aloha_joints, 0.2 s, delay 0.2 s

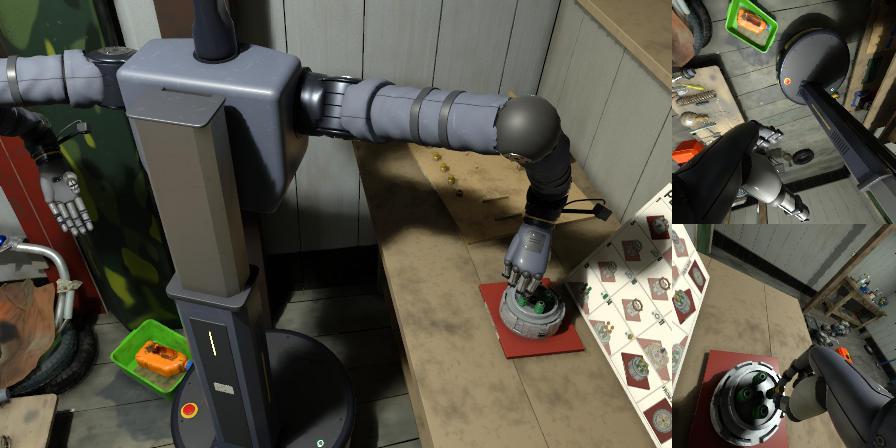R joints 53 121 -103 107 -89 78 -7, 30 -606 896, 0 -1 -100, -99 16 0, 2, tips 14 34 124, 16 57 125, 7 43 73, -10 40 64, -21 39 58. L joints 75 122 -126 118 105 -81 37, 11 377 912, -63 -77 -9, -1 -11 99, 96, tips 15 12 123, 21 -106 124, 4 -106 125, -13 -107 122, -28 -104 102. Torso joints 731. Base. Camera -802 -437 1798, 70 19 -69, 25 -97 -1
[1.315, 2.137, -2.201, 2.064, 1.841, -1.422, 0.646, 1.00, 0.015, 0.012, 0.123, 0.021, -0.106, 0.124, 0.004, -0.106, 0.125, -0.013, -0.107, 0.122, -0.028, -0.104, 0.102, 0.929, 2.114, -1.802, 1.873, -1.548, 1.367, -0.115, 0.02, 0.014, 0.034, 0.124, 0.016, 0.057, 0.125, 0.007, 0.043, 0.073, -0.010, 0.040, 0.064, -0.021, 0.039, 0.058, 0.731, 0.000, 0.000, 0.000]

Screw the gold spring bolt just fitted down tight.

[1.315, 2.136, -2.202, 2.064, 1.841, -1.421, 0.646, 1.00, 0.015, 0.012, 0.123, 0.021, -0.106, 0.124, 0.004, -0.106, 0.125, -0.013, -0.107, 0.122, -0.028, -0.104, 0.102, 1.037, 2.094, -1.901, 1.564, -1.027, 1.422, 0.221, 0.00, 0.017, 0.044, 0.121, 0.018, 0.046, 0.121, 0.007, 0.044, 0.069, -0.010, 0.040, 0.060, -0.021, 0.039, 0.054, 0.732, 0.000, 0.000, 0.000]
